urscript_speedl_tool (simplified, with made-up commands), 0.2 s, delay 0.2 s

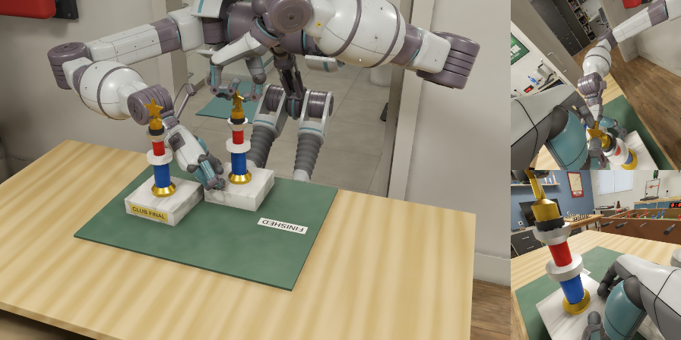R -89 672 1098, 61 78 9, 15 -1 -99, 20, tips 26 29 132, 25 85 134, 9 54 91. L -49 469 1100, 0 100 0, 96 0 -29, 8, tips 25 -38 134, 26 -79 136, 9 -54 93. Camera 1558, -1 51 86, 100 1 0

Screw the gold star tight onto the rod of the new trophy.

right: speedl(in_tool([0.000, 0.000, 0.000, 0.00, 0.00, 0.00]), a=5)
right: rq_move(207)
right: set_thumb([0.000, 0.000, 0.000])
right: set_index([0.000, 0.000, 0.000])
right: set_middle([0.000, 0.000, 0.000])
left: speedl(in_tool([0.001, 0.001, 0.004, -0.05, -0.01, 0.27]), a=5)
left: rq_move(255)
left: set_thumb([0.000, 0.000, 0.000])
left: set_index([0.000, 0.000, 0.000])
left: set_middle([0.000, 0.000, 0.000])
